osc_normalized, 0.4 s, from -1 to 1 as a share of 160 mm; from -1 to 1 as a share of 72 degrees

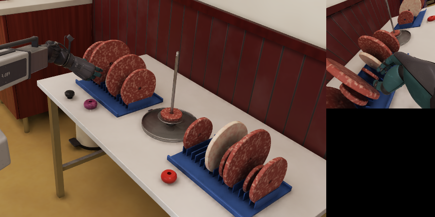R 784 123 135, 85 12 -52, -1 -97 -23, 26, tips 15 27 122, 24 68 123, 6 68 123, -9 32 78, -18 32 70. Base. Camera -418 -869 886, 76 40 -52, 51 -86 7

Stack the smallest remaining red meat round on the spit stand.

[0.157, -0.060, -0.118, 0.000, 0.000, 0.000, 0.43, 0.000, 0.000, 0.000, 0.000, 0.000, 0.000, 0.000, 0.000, 0.000, 0.000, 0.000, 0.000, 0.000, 0.000, 0.000, 0.000, 0.000, 0.000]
